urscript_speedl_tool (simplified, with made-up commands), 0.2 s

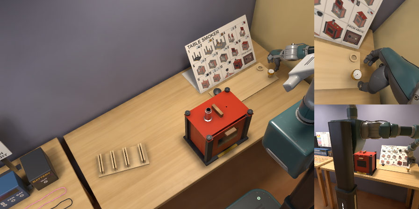R 532 1369 1225, -1 100 0, -16 0 99, 54, tips 15 13 124, 24 81 125, 6 81 125, -10 40 66, -22 39 60. Base. Camera 1477, -7 81 59, 100 9 0

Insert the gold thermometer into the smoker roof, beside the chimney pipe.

speedl(in_tool([0.000, -0.004, 0.034, 0.00, 0.00, 0.00]), a=5)
rq_move(113)
set_thumb([0.000, 0.000, 0.000])
set_index([0.000, 0.000, 0.000])
set_middle([0.000, 0.000, 0.000])
set_ring([0.000, 0.000, 0.000])
set_little([0.000, 0.000, 0.000])
set_base([0.000, 0.000, 0.00])
